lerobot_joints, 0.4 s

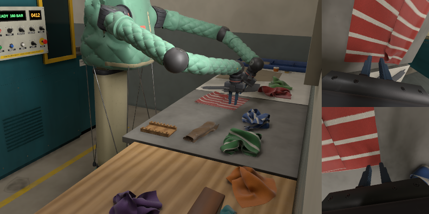R joints 73 20 -95 94 73 -81 -14, 727 81 844, 0 0 -100, 100 0 0, 23. L joints 72 51 -92 96 96 -92 -43, 693 308 857, -45 -2 -89, -89 -4 45, 21. Torso joints 756. Base. Camera 1228 -1631 1393, -48 82 -32, 86 51 2
{"right_j1.pos": 73.1, "right_j2.pos": 19.7, "right_j3.pos": -95.0, "right_j4.pos": 94.2, "right_j5.pos": 72.8, "right_j6.pos": -80.7, "right_j7.pos": -13.6, "right_grip.pos": 21, "left_j1.pos": 71.9, "left_j2.pos": 50.8, "left_j3.pos": -92.3, "left_j4.pos": 95.9, "left_j5.pos": 96.1, "left_j6.pos": -92.3, "left_j7.pos": -42.7, "left_grip.pos": 19, "t1.pos": 755.8, "forward.pos": 0.0, "left.pos": 0.0, "turn_left.pos": 0.0}

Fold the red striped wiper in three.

{"right_j1.pos": 73.1, "right_j2.pos": 19.7, "right_j3.pos": -95.0, "right_j4.pos": 94.2, "right_j5.pos": 72.8, "right_j6.pos": -80.7, "right_j7.pos": -13.6, "right_grip.pos": 21, "left_j1.pos": 71.6, "left_j2.pos": 53.3, "left_j3.pos": -91.7, "left_j4.pos": 100.1, "left_j5.pos": 84.2, "left_j6.pos": -83.0, "left_j7.pos": -44.0, "left_grip.pos": 19, "t1.pos": 755.8, "forward.pos": 0.0, "left.pos": 0.0, "turn_left.pos": 0.0}
